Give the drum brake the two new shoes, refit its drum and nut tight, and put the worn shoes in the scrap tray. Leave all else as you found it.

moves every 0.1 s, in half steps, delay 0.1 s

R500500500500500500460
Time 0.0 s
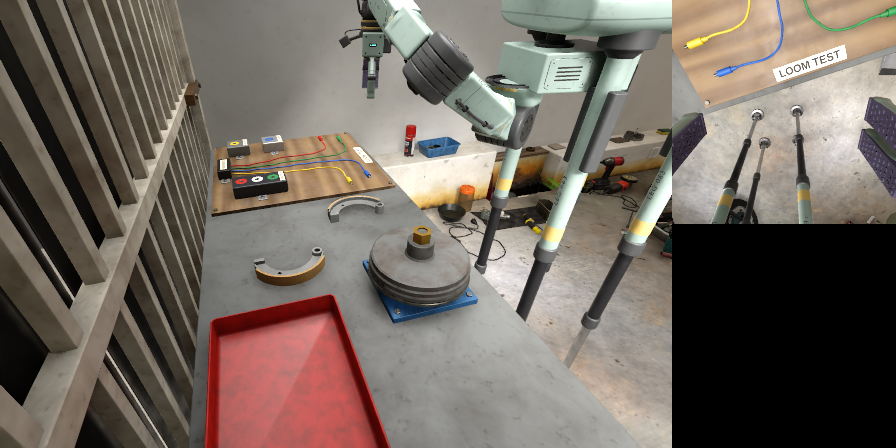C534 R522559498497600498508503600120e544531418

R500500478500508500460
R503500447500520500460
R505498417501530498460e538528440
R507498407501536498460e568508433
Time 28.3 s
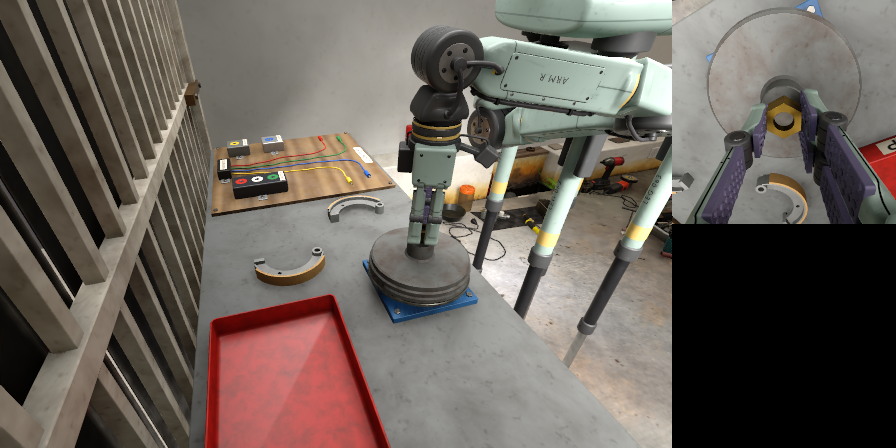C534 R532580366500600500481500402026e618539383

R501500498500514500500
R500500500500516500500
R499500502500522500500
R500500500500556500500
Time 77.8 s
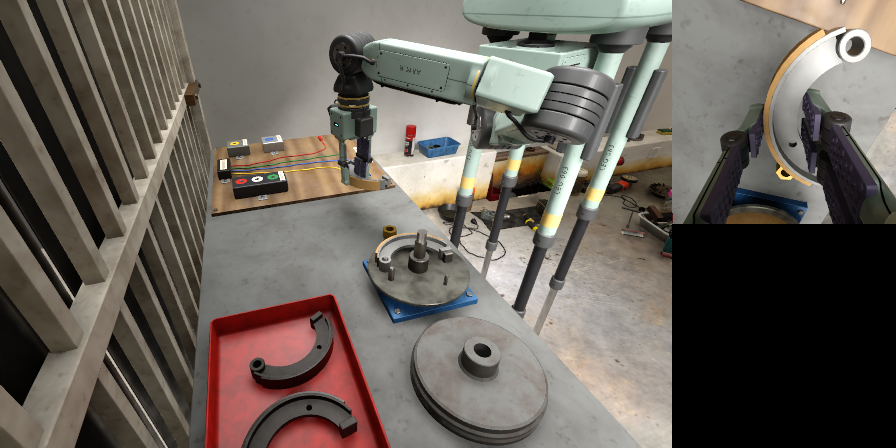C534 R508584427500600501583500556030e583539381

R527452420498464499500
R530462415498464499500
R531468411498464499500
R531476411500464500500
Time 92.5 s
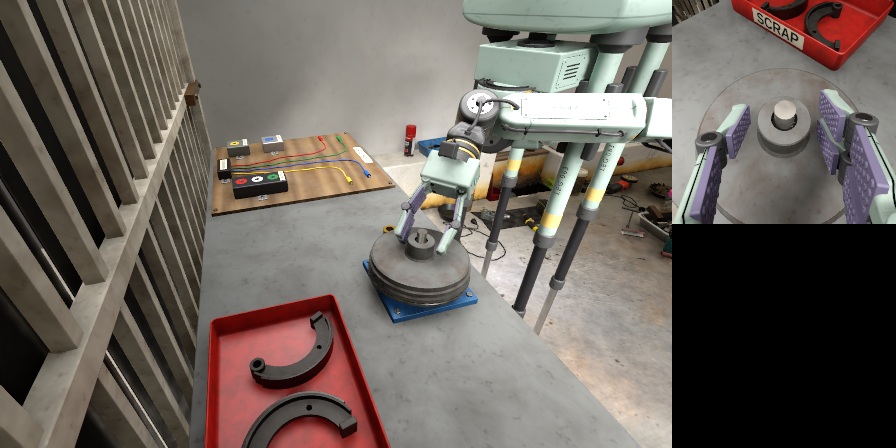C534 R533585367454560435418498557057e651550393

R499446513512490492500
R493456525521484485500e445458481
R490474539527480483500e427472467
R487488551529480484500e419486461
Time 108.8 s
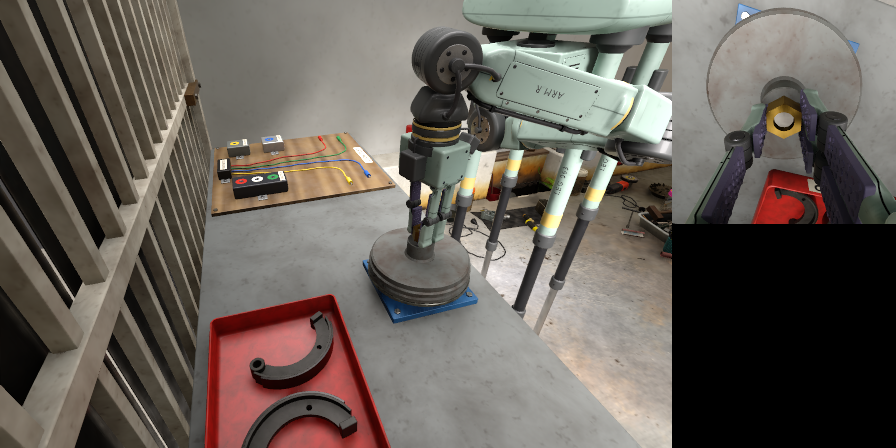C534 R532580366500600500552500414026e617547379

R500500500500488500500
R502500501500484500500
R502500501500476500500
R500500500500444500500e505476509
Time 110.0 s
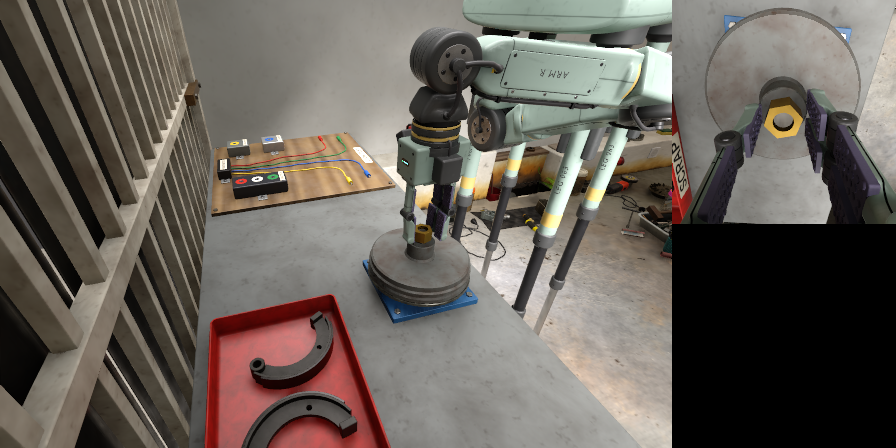C534 R532580366500600500590500544037e619535384

R500500500500386500500e500500500
R500500500500388500500e500502500
R500500500500388500500e501498503
R500498500500386500500e501502498
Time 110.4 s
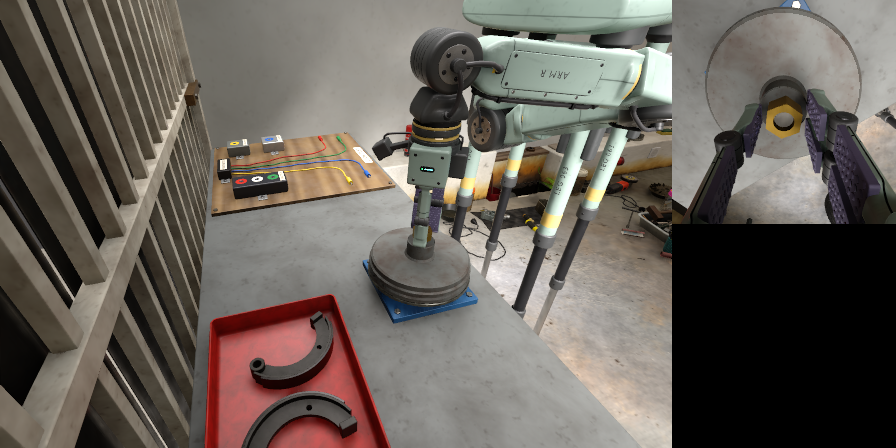C534 R532580366500600500528500596037e619535384

R500500500500384500500e500498500
R500500500500388500500e501504498
R500500500500386500500e501498503
R500500500500386500500e500502500
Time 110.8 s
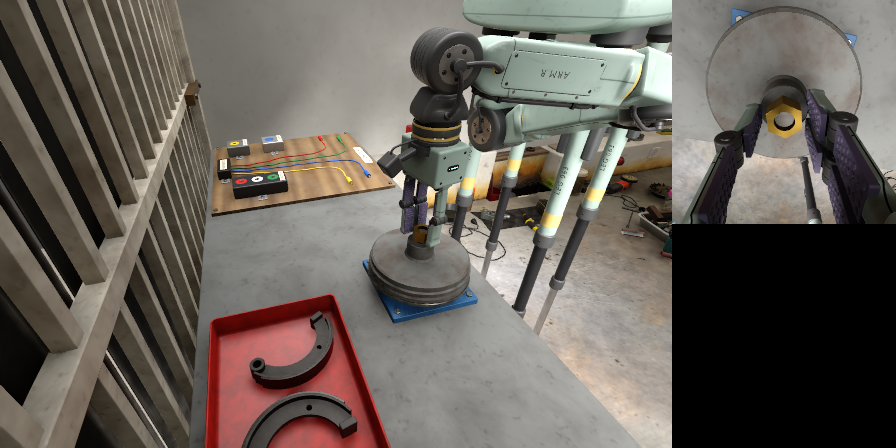C534 R532580366500600500457500590037e619535384

R500500500500388500500e502498501
R500500500500388500500e501502498
R500500500500386500500e502498501
R500500500500386500500e500502500
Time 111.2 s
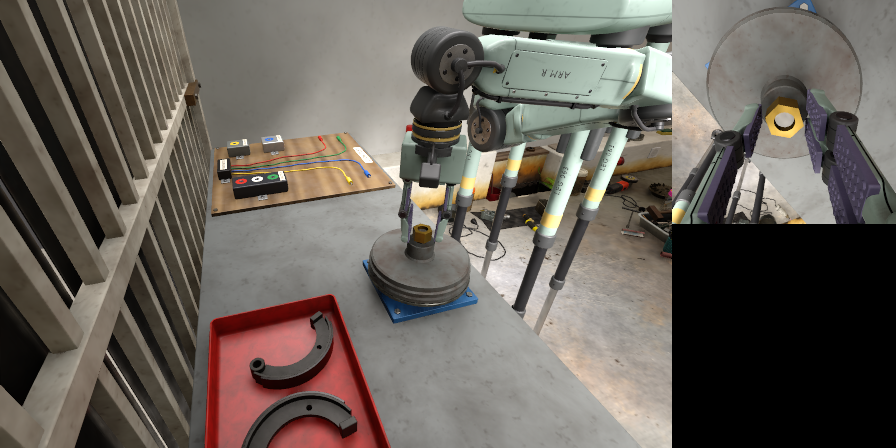C534 R532580366500600500404500529037e619535384

R500500500498386499500e499498502
R500500500500388500500e498502499
R500500500500394500463
R500500500500426500500e501486507
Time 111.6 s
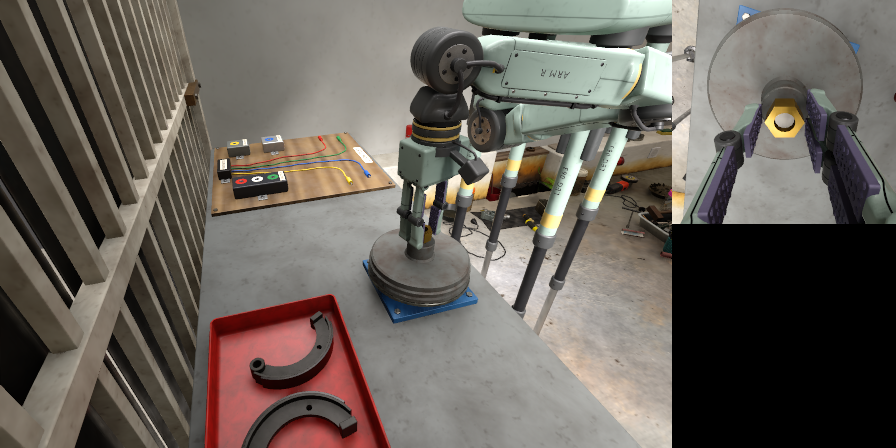C534 R532580366500600500420500440037e619535384

R500500500500462500500
R500500500500480500500e501504498
R500500500500494500500e499514493
R500500500500538500500e499526487
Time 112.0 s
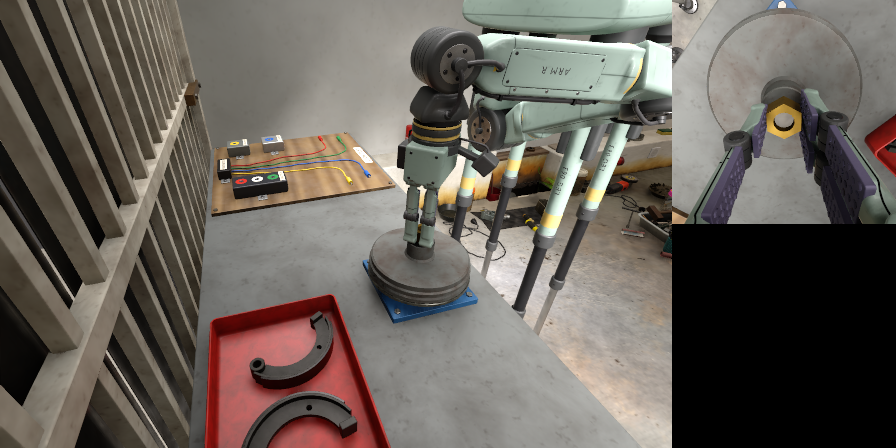C534 R532580366500600500447500415027e619533385

R500500500500582500500
R500500500500604500500
R500500500500608500500
R500500500500610500500
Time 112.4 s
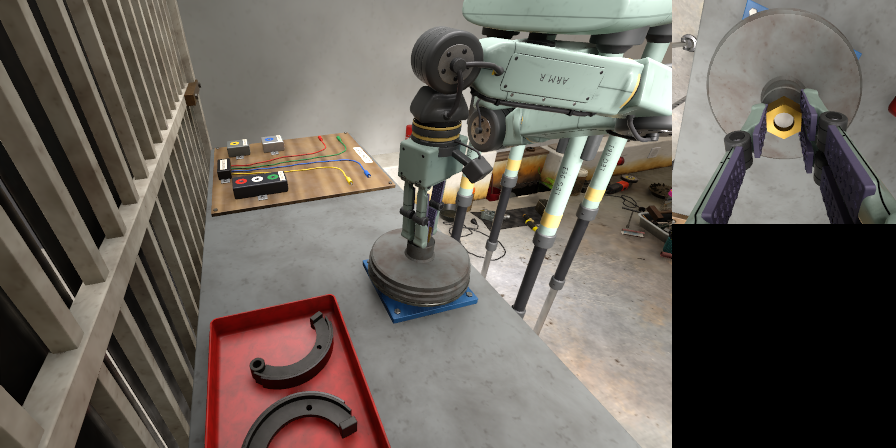C534 R532580366500600500415500448026e619540382

R500500500500606500500
R500500500500610500500e498512495
R500500500500610500500e503492503
R502500501500608500500
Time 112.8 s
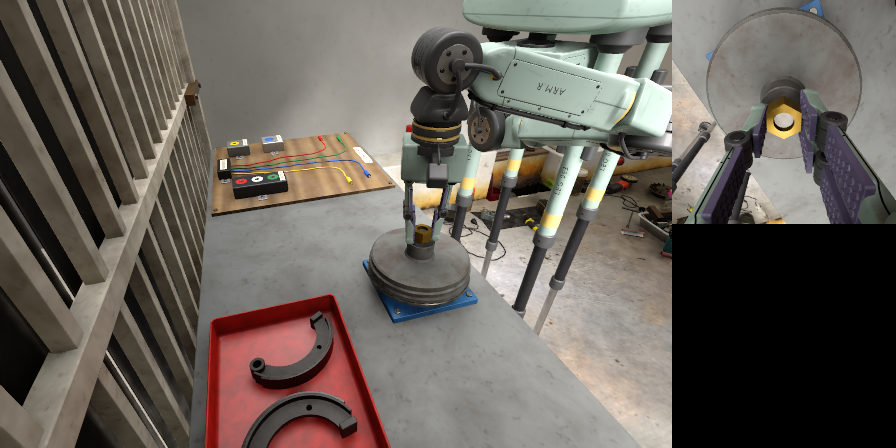C534 R532580366500600500403500526026e618545380

R502500501500610500500e501494503
R502500501500610500500
R502500501500608500500e499506497
R500500500500608500500e499496502
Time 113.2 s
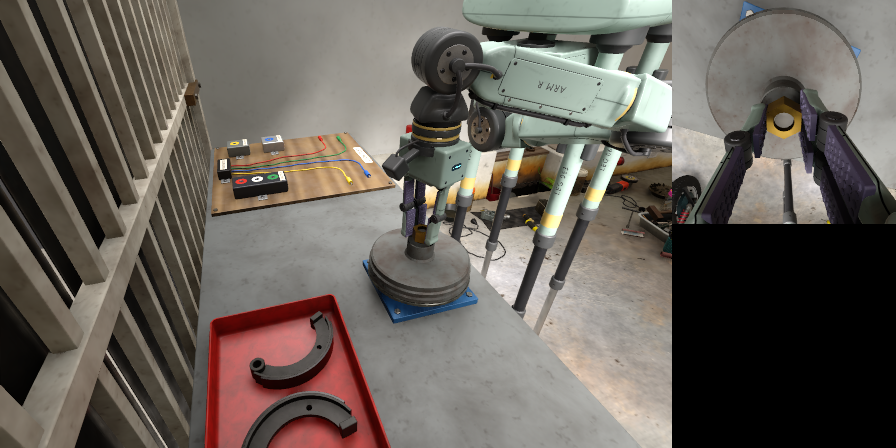C534 R532580366500600500451500587026e618544380

R502500501500612500500
R502500501500608500500e499494502
R502500501500608500500
R500500500498610499500e501494503
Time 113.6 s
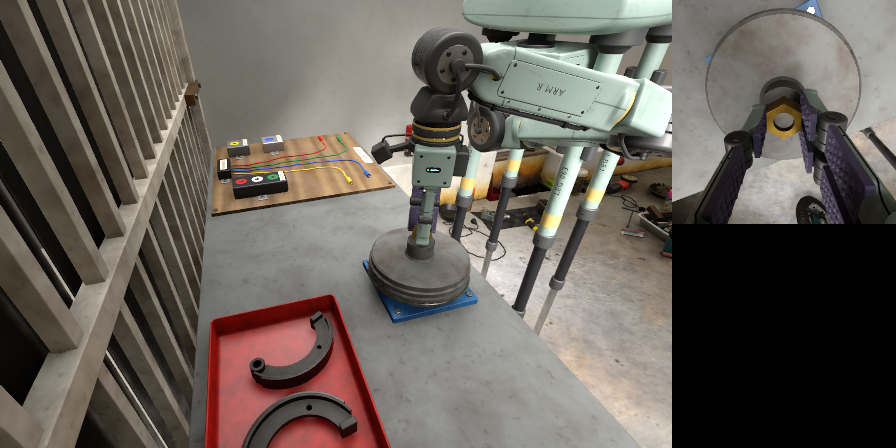C534 R532580366500600500519500598026e618544380

R500500500498612499500e499494502
R500500500500610500500
R500500500500608500500e500500500
R500500500500610500500
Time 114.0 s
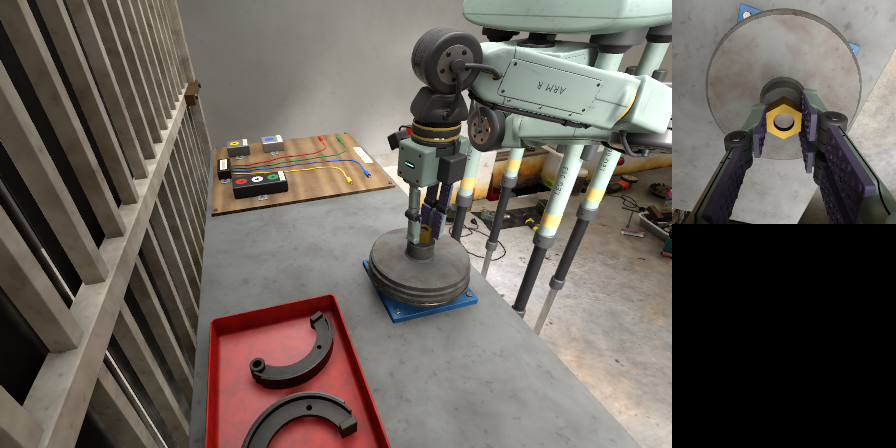C534 R532580366500600500589500545026e618545380

R500500500498610499500e499494502
R500500500500608500500e501494503
R500500500500608500500e500500500
R500500500498608499500e502498501
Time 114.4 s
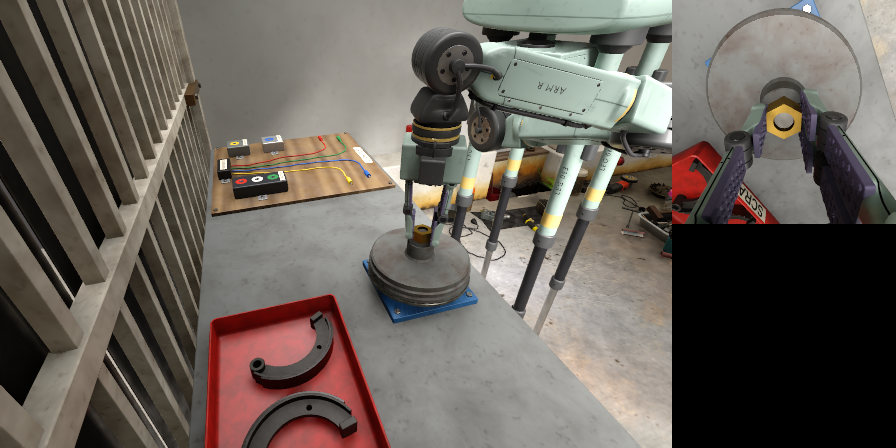C534 R532580366500600500594500466026e618544380

R500500500500604500500e498500499
R500500500500562500500
R500500500500526500500
hold
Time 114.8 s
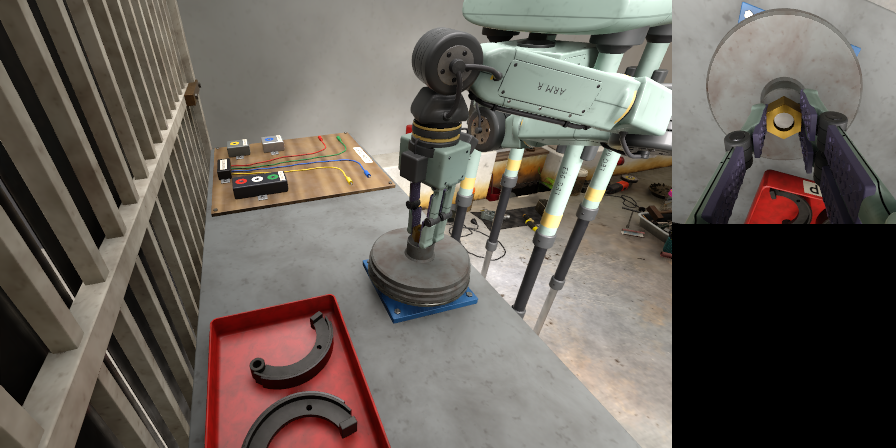C534 R532580366500600500553500415026e618545380

hold
R500500500500492500511
R500500500500486500500
R500500500500484500500
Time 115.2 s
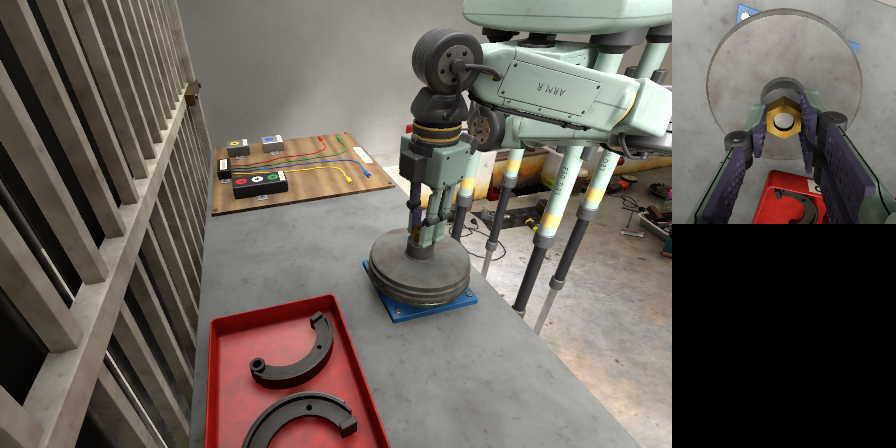C534 R532580366500600500553500415026e618545380

R500500500500478500500
R500500500500444500500
R500500500500408500500
R500500500500392500500
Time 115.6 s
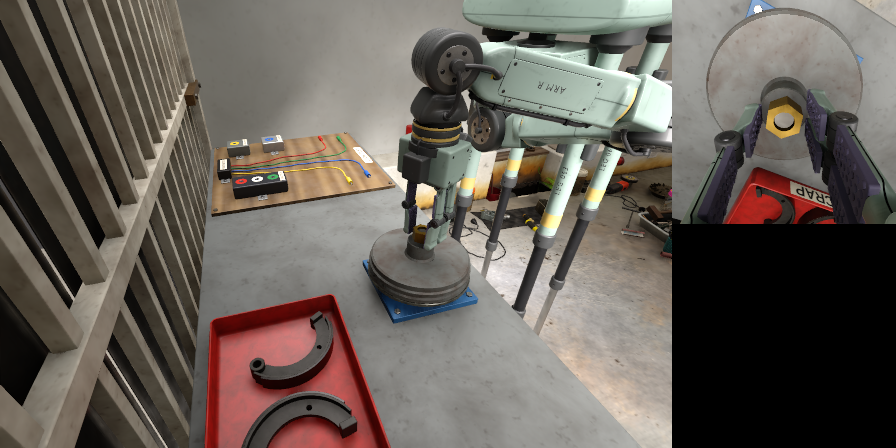C534 R532580366500600500572500430037e618543381

R500500500500390500500e506460518
R500500500500388500500
R500500500500388500500e502490505
R500500500500386500500e502502501
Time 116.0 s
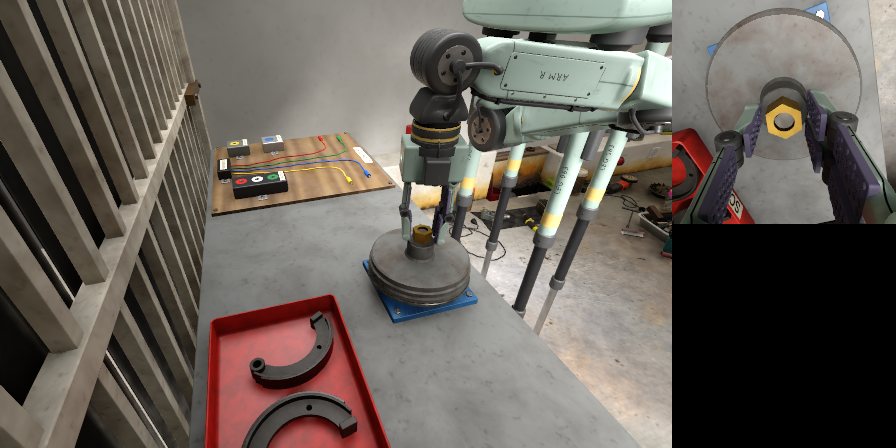C534 R532581366500600500600500493037e619535384

R500500500499388502500e501506498
R500498500500388500500e502498501
R500500500500388500500e501502498
R500500500500388500500e500498500
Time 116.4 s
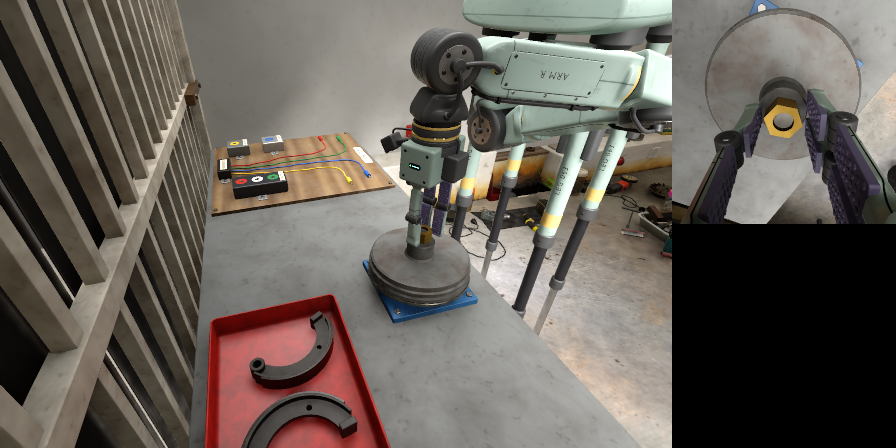C534 R532580366500600500564500577037e619536384

R500500500500388500500e500502500
R500500500500386500500e501498503
R500500500500388500500e501504498
R500500500500386500500e502498501
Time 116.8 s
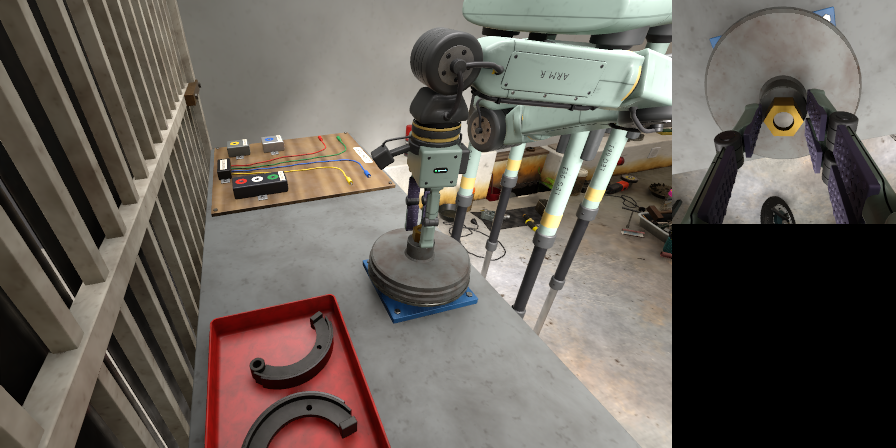C534 R532581366500600500487500599037e619535384

R500500500500388500500e501504498
R500500500500388500500e502500501
R500500500500390500500e500502500
R500500500500388500500e499496502
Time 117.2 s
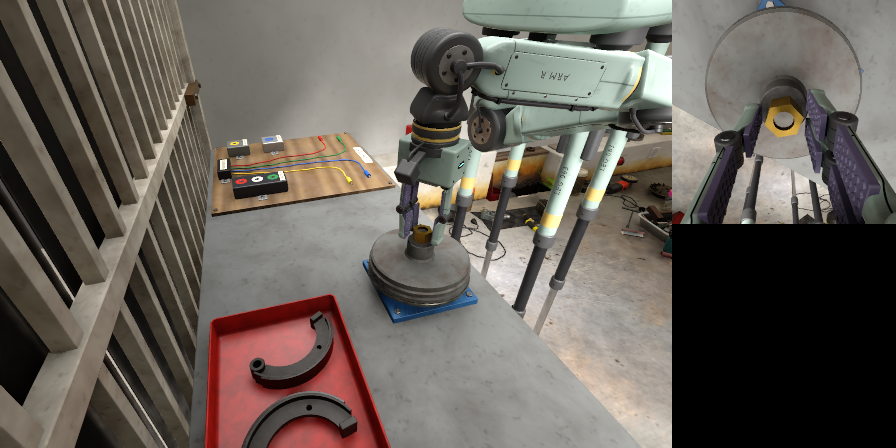C534 R532580366500600500417500556037e619536384

R500500500500386500500e501502498
R500500500500388500500e500498500
R500500500500388500500e500502500
R500500500500388500500e499498502
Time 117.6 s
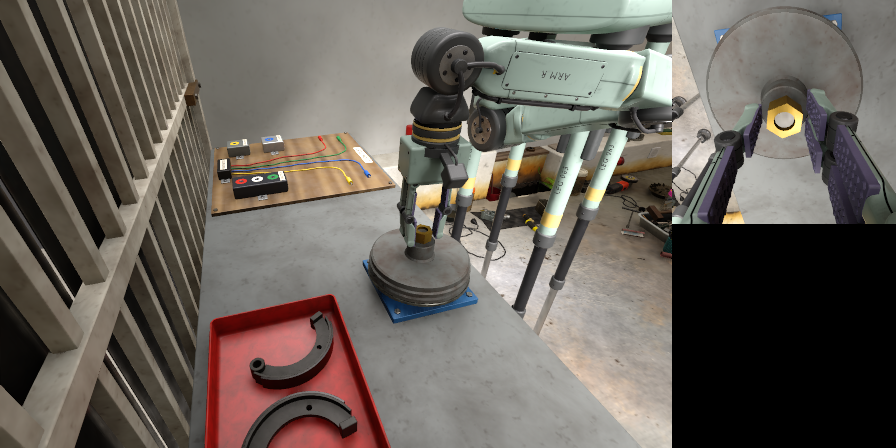C534 R532580366500600500403500476037e619536384

R500500500500396500463e499506497
R500500500500430500500
R500500500500464500500
R500500500500482500500
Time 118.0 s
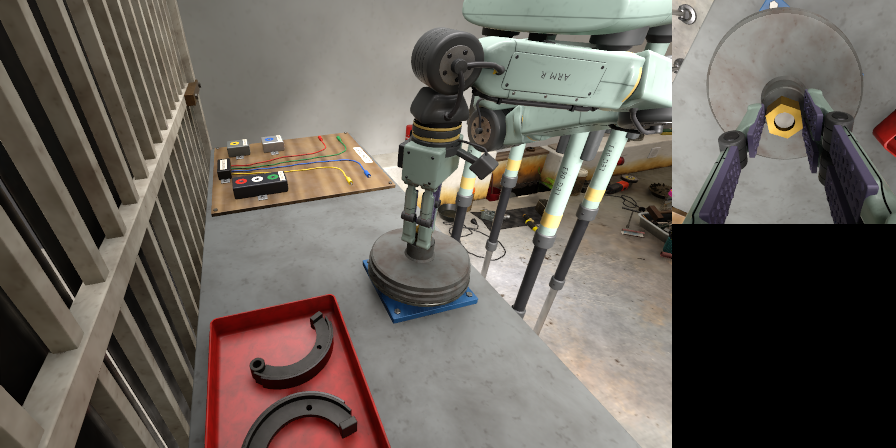C534 R532580366500600500442500419029e619536384

hold
R500500500500536500500
R500500500500582500500e496532483
R500500500500606500500
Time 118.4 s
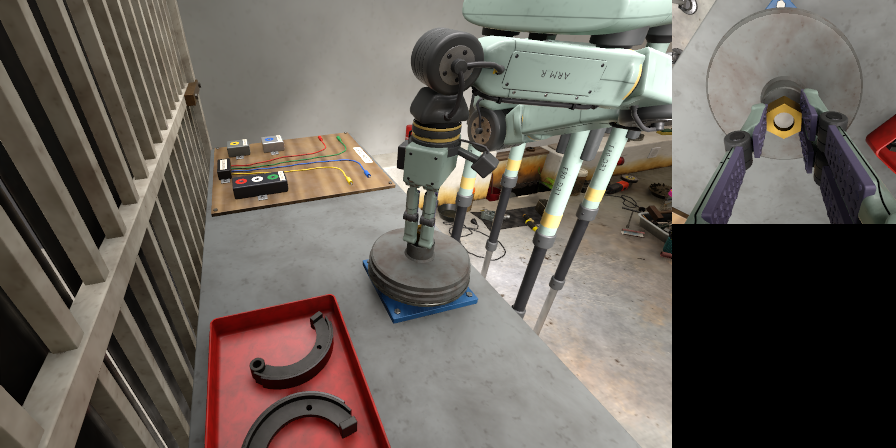C534 R532581366500600500440500420026e619536384

R500500500500610500500
R500500500500608500500
R500500500500608500500e496516494
R500500500500608500500e498504499
